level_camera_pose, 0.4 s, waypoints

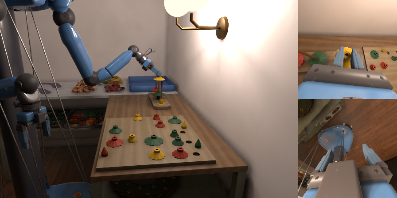R -439 386 721, 0 100 0, -31 0 -95, 94. L 71 231 1336, 76 65 -7, -9 -1 -100, 25. Base. Camera 1276, 0 29 96, 100 -1 0
R390596430500600500469500405094 L518558584576565493491499400025 B500500500

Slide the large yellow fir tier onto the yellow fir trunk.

L523559592577564498498500400000
